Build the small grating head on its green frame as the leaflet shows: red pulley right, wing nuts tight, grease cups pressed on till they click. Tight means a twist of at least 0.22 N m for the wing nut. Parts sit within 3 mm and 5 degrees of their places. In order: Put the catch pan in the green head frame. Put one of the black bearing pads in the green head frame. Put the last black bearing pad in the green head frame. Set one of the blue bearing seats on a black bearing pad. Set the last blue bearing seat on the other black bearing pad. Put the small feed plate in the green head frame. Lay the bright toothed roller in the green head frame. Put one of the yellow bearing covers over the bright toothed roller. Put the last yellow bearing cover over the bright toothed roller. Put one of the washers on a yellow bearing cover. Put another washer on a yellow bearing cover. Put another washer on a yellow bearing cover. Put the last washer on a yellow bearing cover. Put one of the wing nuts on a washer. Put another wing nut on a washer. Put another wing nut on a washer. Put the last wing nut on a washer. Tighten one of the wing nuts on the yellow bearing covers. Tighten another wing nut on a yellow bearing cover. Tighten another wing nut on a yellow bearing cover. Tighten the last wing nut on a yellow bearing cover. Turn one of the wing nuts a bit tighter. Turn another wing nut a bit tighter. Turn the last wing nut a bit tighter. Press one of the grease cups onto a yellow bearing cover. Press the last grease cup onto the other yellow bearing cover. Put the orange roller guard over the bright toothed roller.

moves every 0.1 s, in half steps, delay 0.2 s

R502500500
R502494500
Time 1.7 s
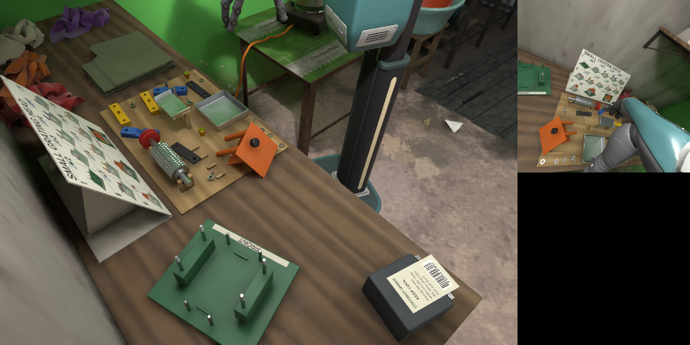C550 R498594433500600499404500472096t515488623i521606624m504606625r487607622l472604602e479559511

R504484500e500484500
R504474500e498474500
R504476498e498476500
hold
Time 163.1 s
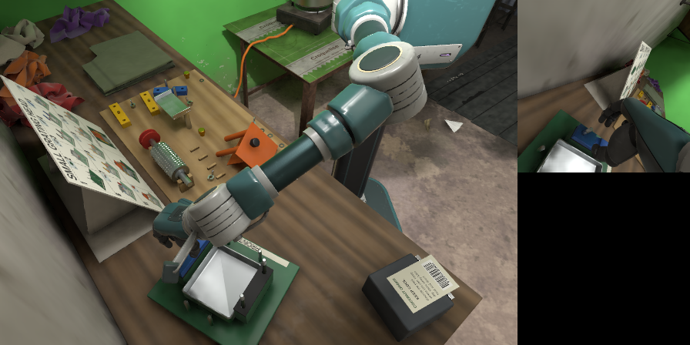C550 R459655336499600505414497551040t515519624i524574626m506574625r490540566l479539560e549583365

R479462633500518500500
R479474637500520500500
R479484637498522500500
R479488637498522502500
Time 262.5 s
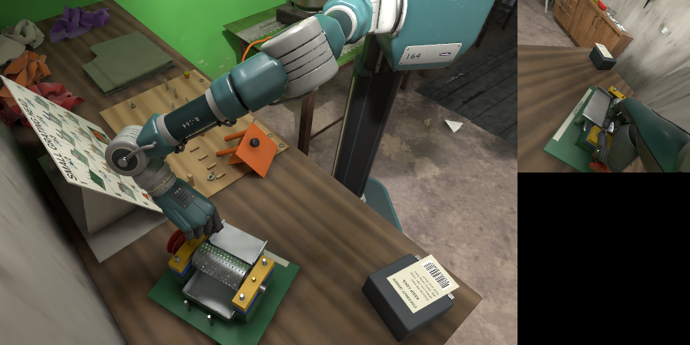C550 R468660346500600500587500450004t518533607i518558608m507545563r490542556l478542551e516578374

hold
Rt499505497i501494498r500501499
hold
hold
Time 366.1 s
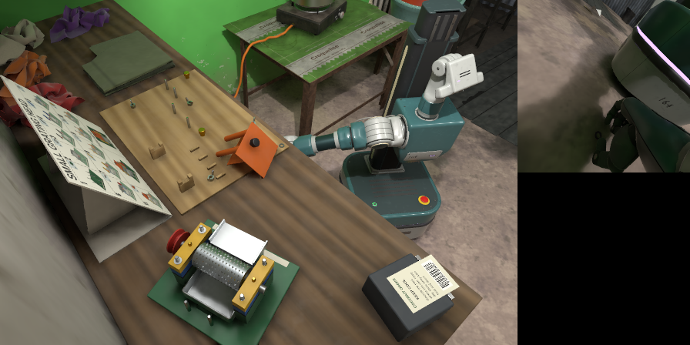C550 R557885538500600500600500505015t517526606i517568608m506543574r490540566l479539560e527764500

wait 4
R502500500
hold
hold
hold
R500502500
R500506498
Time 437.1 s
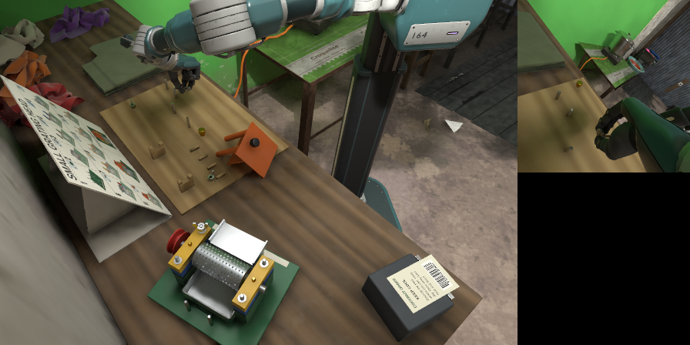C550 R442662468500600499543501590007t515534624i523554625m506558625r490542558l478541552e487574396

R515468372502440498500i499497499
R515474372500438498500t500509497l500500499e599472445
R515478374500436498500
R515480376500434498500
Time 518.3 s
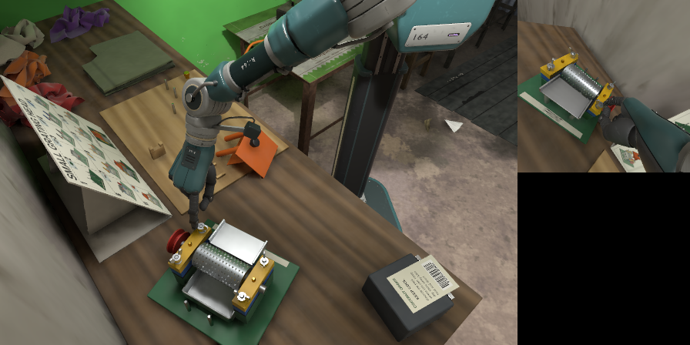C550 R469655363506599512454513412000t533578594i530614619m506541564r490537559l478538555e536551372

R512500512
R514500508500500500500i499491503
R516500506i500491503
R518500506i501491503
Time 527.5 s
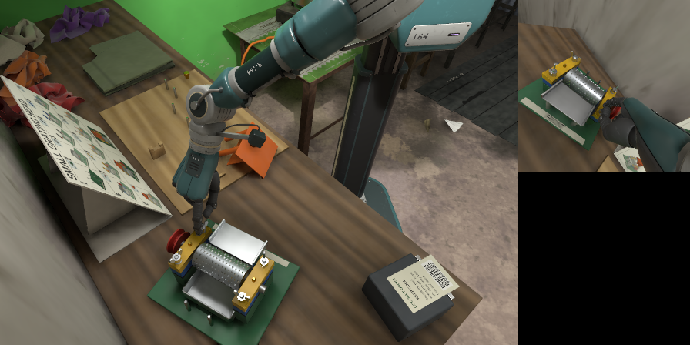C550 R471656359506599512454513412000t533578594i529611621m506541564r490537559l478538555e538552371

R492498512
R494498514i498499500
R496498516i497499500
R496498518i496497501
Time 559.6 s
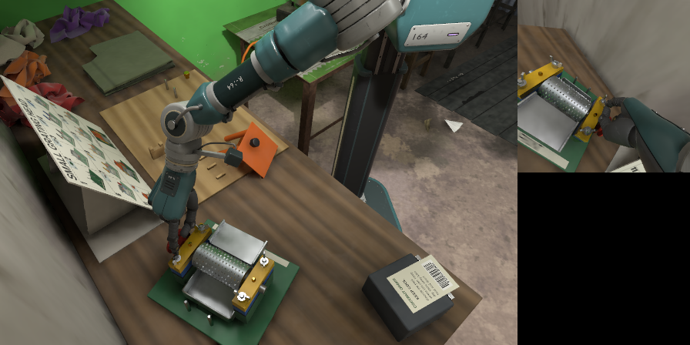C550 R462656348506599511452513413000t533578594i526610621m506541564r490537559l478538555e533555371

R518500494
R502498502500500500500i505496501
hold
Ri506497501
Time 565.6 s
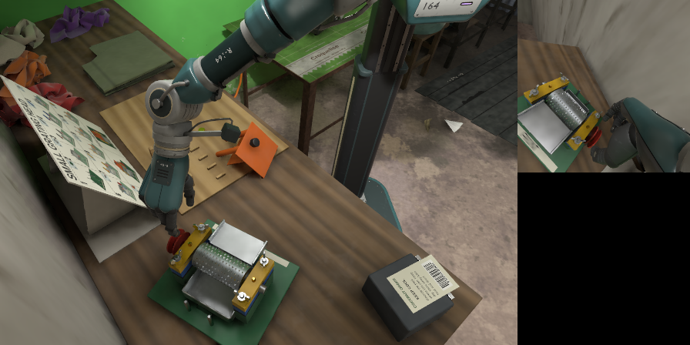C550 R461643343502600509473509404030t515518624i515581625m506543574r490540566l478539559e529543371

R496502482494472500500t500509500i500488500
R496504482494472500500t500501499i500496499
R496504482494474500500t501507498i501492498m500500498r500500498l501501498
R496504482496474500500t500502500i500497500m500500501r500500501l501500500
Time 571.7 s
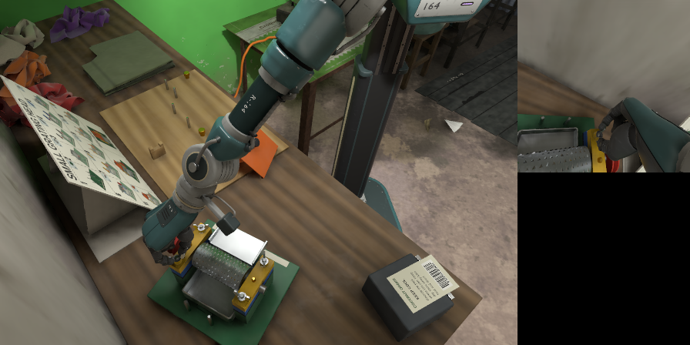C550 R457657329499600499411498454004t509533624i517559625m506544569r490540561l479540555e529548369

R500498510502512498500t507504500i499498500m500500499e490504502
R500498508500512500500t507503500i499498499m500500502r500501502l500500501e496506500
R500500508500512500500t507502500m500500503l500499502e498510498
R500500510502512500500i499498499m500500504r500500503l500499503
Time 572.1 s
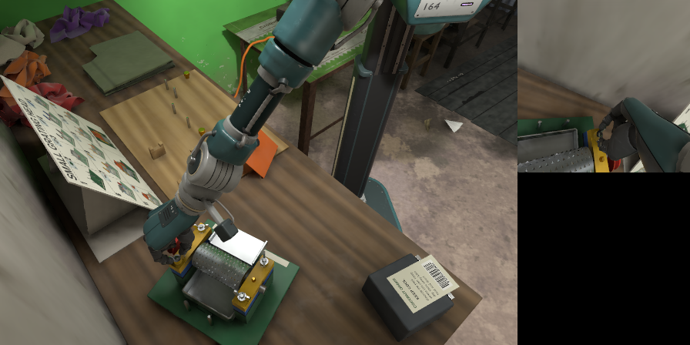C550 R458657329499600500408499461004t508533624i517560626m506544567r490541559l479540554e527547370

R500498510502512500500t507502500
R500498508502514502500t507504500i499496500r500499502
R500498508500514502500t507506499i499494499m500500499r499500500l501500500
R500500510500514500500m500500498r499500498l501501498
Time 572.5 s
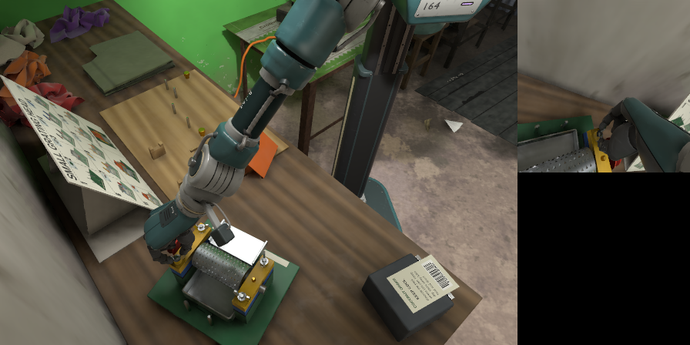C550 R458657329500600500405500468005t508533624i517561625m506544570r490541562l478539557e528547370

R500500510502516500500t508504499i499496498
R500500510502514500500t508505500i499496499r500500499l500500499
Rt508504500i499497499m500500501r500500501
R500498510l500499501
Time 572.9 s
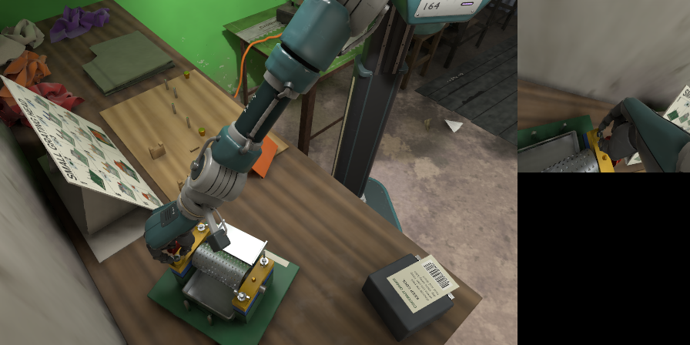C550 R458657329499600499403499478004t507533624i517560626m507544569r490541561l479540555e529549369

Rt508502500i499498499m500500502r500500502l501500502
Rt508501500
R500500510502506502500i499499499m500500502
R500500510502514502500r500500501l500500501
R500498510502520500500
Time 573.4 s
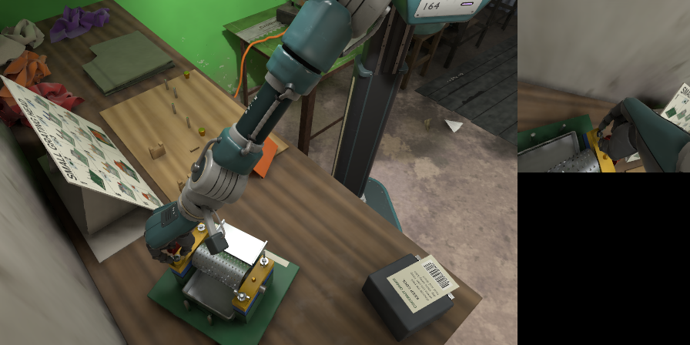C550 R458657329500600499402499480004t507533624i517561626m507544571r490541563l479540557e530549369

R500498510500524500500t508506500i499495499
R500498510500524500500t508510499i499491498m500500497r500500498l500500498
R500498510502516500500t509512498i500490497r500500497
Rt509509498i499492497m500500497l501501498
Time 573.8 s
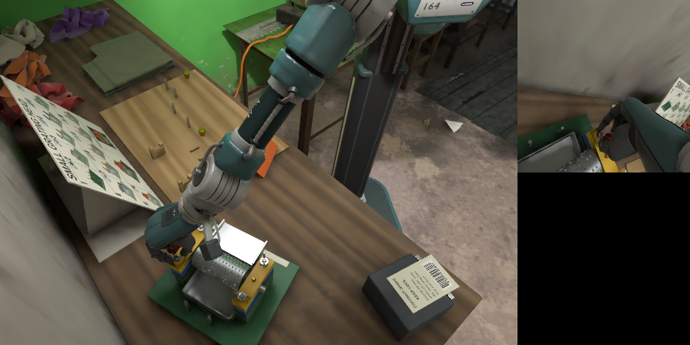C550 R458657329499600499400499492005t507533624i518560625m507544572r490541564l478540558e531550368

Rt509507499i499494498m500500497r500500497l501501498
Rt509505500i498495499r500501498l501501498
R500494510502498502500t509505500i499496499
R500480510502486502500t509503500i499498499m500500502r500500501l500500501
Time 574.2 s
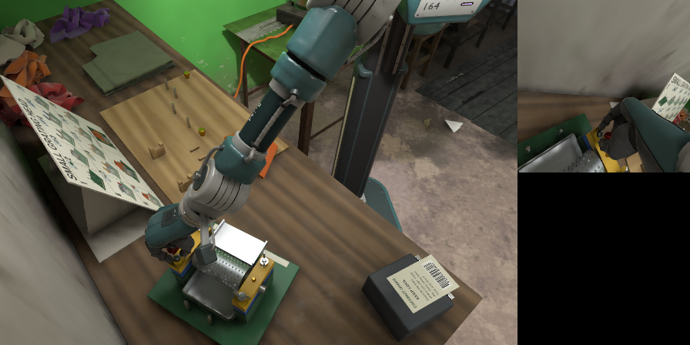C550 R458657329500600500400500498003t506534624i518560626m507544568r490541560l479540555e531551368

R500464512500472500500t509499500i499501499m500500505r500498503l501499504e480462515
R500456510500454500500t508497500i499501499m500500506r500497504l500499503e469446525
R502456510500438500500t506496500m500500505r500498503l500500503
R506472504500432500500i498502500r500500502l500500502
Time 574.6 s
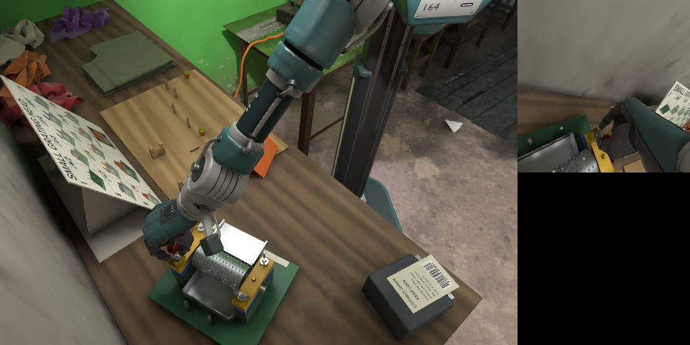C550 R457653330499600500401499483004t512534624i517561625m507544570r490540562l479540556e530547369

R504480500500432500500t500499500i499501500
R504482502500432500500r500501501
R506480508500434498500r500501501l500499501e429474548
R508480510500434498500r500501501e443484539
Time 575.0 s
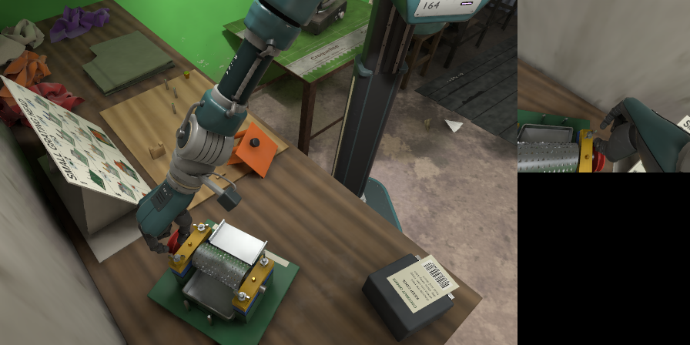C550 R458647331499600500422499438008t515530624i515563625m507544574r490539565l479540559e522537375

R510484512500434500500e466500519
R510486514498432500500r500500501e494518494
R510488516500432498500e509536478
R510490516500434498500e513548472
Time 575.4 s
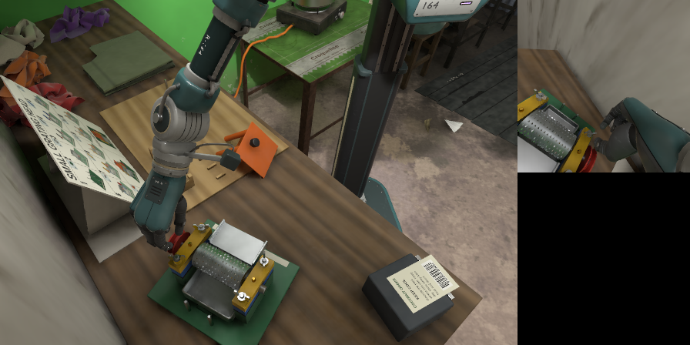C550 R459643332498600500461499408008t515531624i516563625m507544574r490540566l479539560e513532382

R510492516500434498500e498548482
R512492516500434498500
R510494518500434498500
R510494518500434500500
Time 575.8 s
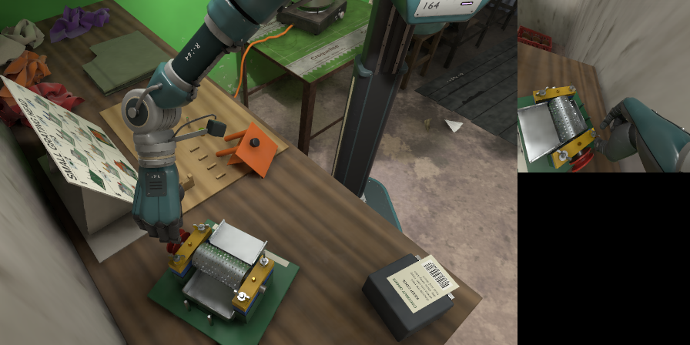C550 R461642335499600500510500401008t515531624i516563625m507544574r490540566l479539560e515539378

R510496516500432500500
R510496516500434500500e478550499
R510498516500434498500e484558496
R512500516500434498500e482558498
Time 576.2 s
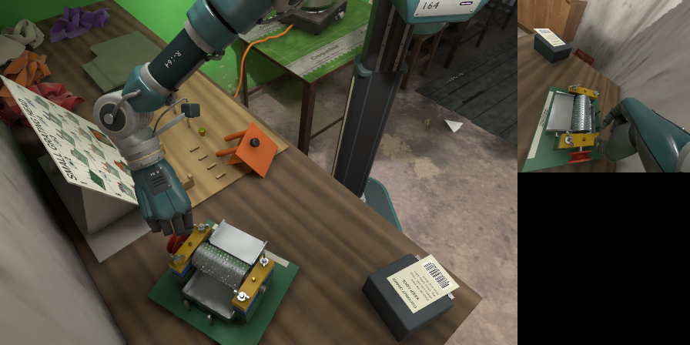C550 R462641338499600500557501418008t515531624i516563625m507544574r490540566l479539560e509545379

R510500518500434500500e486560496
R510500518500434500500e488558498
R512502516500434500500e486552502
R512504516500434500500e490550502
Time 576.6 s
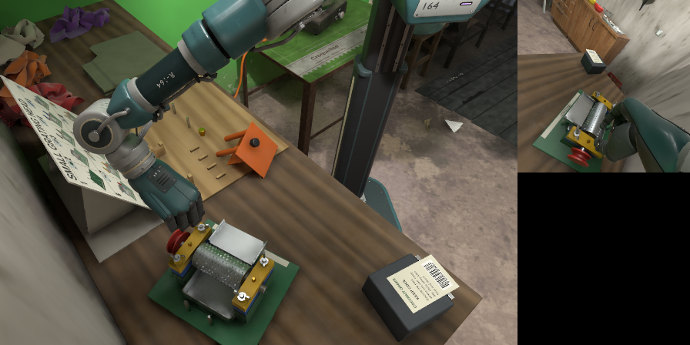C550 R464641341499600500589501455008t515531624i516563625m507544574r490540566l479539560e508555378

R512506518500434500500e490546502
R512508516500434500500
R510510516500434500500
R510512514500432500500
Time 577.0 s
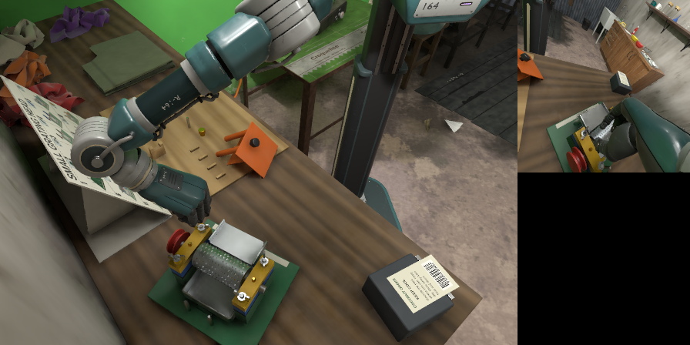C550 R466642344499600499600501504008t515531624i516563625m507544574r490540566l479539560e507564377

R508516512500434500500
R508520510500434500500
R506522510502436500500
R506522506502446500500
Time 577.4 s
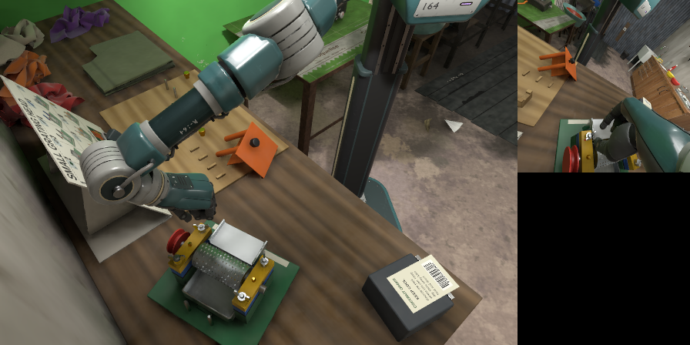C550 R467646346499600499586501551008t515531624i516563625m507544574r490540566l479539560e509570376

R504522506500460500500
R504512506498478500500
R504502506
hold
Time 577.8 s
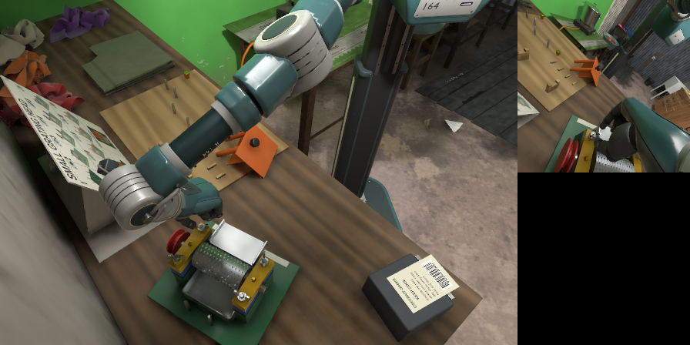C550 R467651347500600499562501578008t515531624i516563625m507544574r490540566l479539560e513576374

R502498504500500502500
R504500504t500502500i500497500
R506510504
R506518504498500502500t501507498i501493498m500500498r500501498l500501498
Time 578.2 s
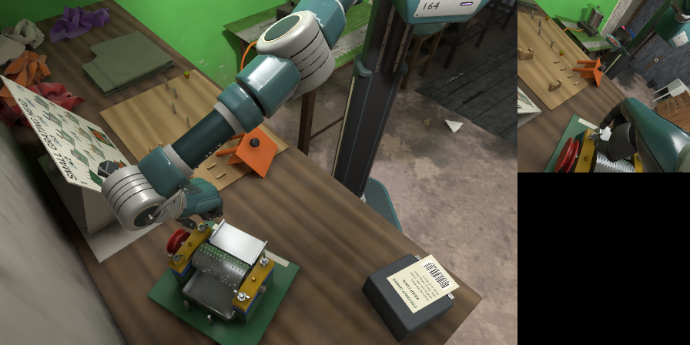C550 R467651347499600499561501579008t515531624i516563625m507544574r490540566l479539560e514576374

R504518504t500499500i500499500m499500500r500501500l501500500
R504516504t500503499i500496499m500500499r500500499l500500499
R502514504t499498501i499503501m500500501r500500501l500500501
R502510504t500501500i500499500
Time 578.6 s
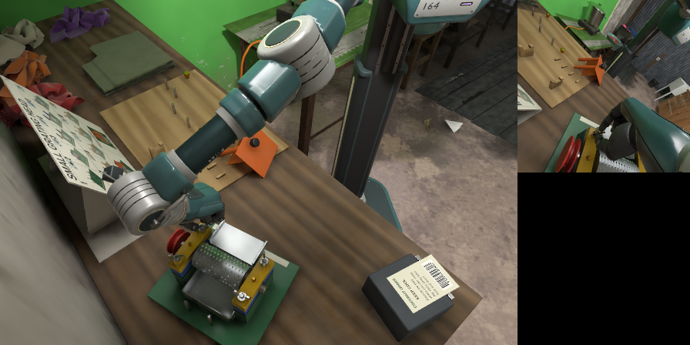C550 R468655346498600498561502579002t516534623i516558625m506544573r490541565l479539559e515578374

Rt501505499i501495499m500500498r500500498l500500499
Rt501508498i502492497m500500497r500500497l501500497
Rt500498501i500503501m500500501r500500501l501500500
R504500504i499504501
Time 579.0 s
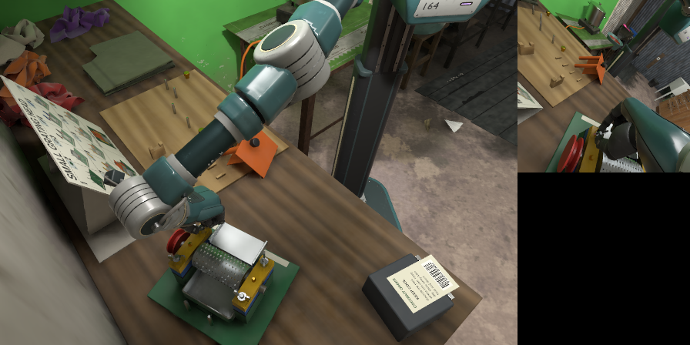C550 R467657346498600498561502579000t516536623i516558625m506544572r490540565l478539559e513580375

R504500504500504500500t499494502i498505502m500500502r500500502l500500502
R504498504498518502500t500497501i499504501m500500501
R504498506496532502500t500499500
R504498504498538500500t500501500
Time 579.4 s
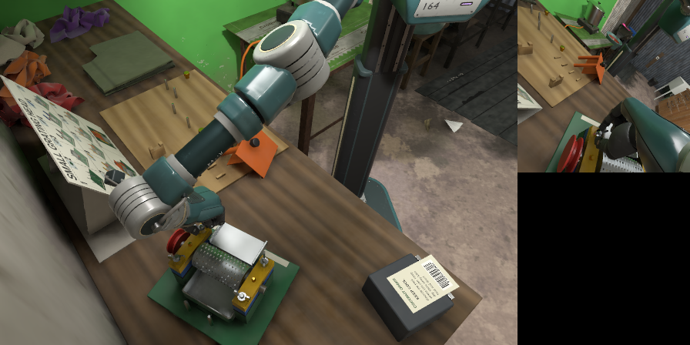C550 R467657346498600498563502578005t515533625i515561626m507544574r490540566l479539559e513581375

R504498504500540498500i500499500
R502496504500540498500i500498499
R504496504500538498500
R504496504500538498500i500497499
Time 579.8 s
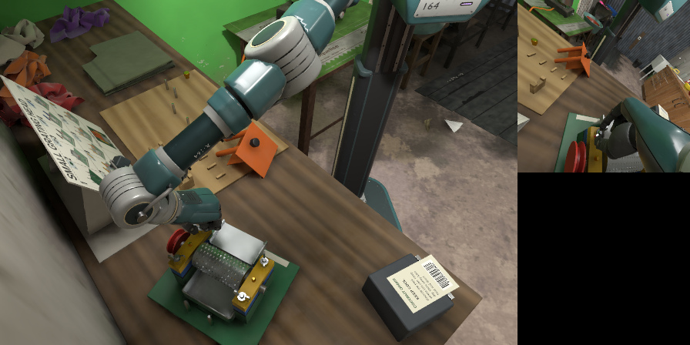C550 R467657346498600498582503557005t515533625i515563626m507544574r490540566l479539559e510580377

R504496504500540498500
R504498502500540498500
R504498502500538500500t502501499i500496499
R504496502500538500500i500496499
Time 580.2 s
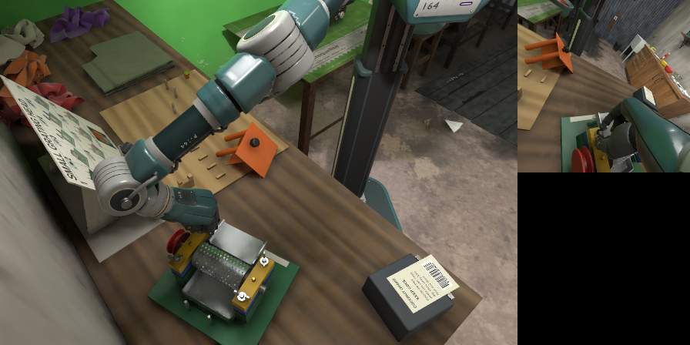C550 R467657347499600499595501531006t514532625i515563626m507544574r490540566l479539559e507578378

R504496502498540500500
R502498502498540500500t503502500i500496499e502488500
R502496502498540500500i500495499
R502496502498538500500
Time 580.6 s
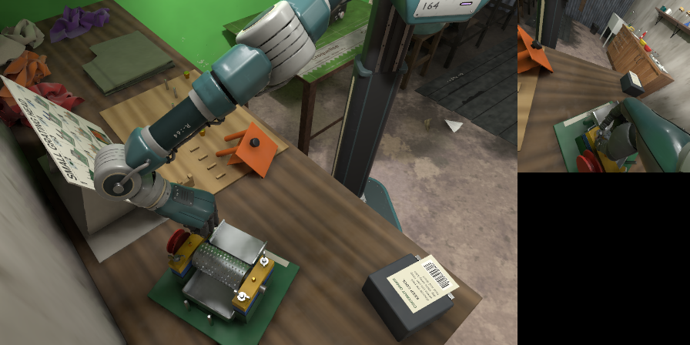C550 R467657347499600499600501502006t513532624i516562626m507544574r490540566l479539559e507574378

R502496502498538500500t504503499
R502498500500540500500t504504499i500495498
R502498500500540502500t505504499
R500496500498540502500t506505499
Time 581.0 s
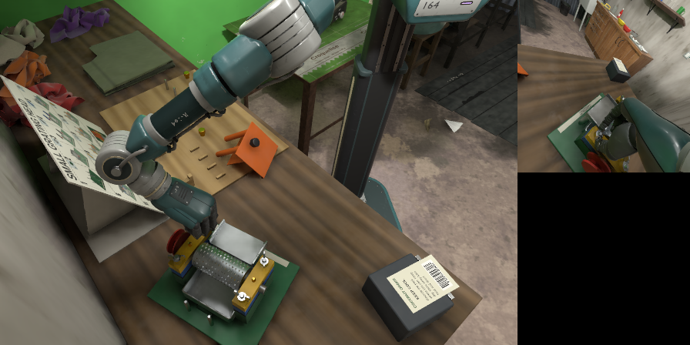C550 R468657347500600499596500473007t513531624i516561626m507544574r490540566l479539559e508570377

R500496502498540500500
R500496502498540500500t505504499i500496499
R500496500498538502500t503508498i500494498m500500499r500500499l500500499
R500496500500528502500t504511497i501490497m500500497r500500497l500500497
